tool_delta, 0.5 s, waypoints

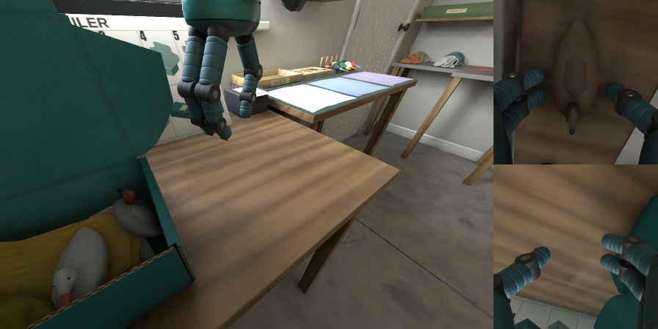R -19 90 221, 1 100 -1, -51 0 -86, 51, tips 0 -34 145, 12 33 146, -12 33 147. L -541 218 331, -4 100 1, 70 2 71, 61, tips 0 40 146, 12 -39 147, -12 -39 147. Base. Head -12 38. Camera 238, 0 61 79, 100 0 0

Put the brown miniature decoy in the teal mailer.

R500500500500500502501t500499501i500500500m500500500 L500500504500500500491t500495500i500505500m500505500 B500500500 E498496
